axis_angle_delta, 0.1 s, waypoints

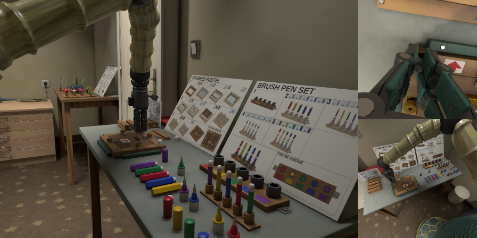R 746 119 847, 0 0 -100, -32 -95 0, 11. Camera 161 -872 1124, 61 76 -21, 78 -62 2

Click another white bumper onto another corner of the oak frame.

position: 0.0 0.0 -0.8; rotation: 0.37 -0.77 0.52 0.4; gripper: 0.0
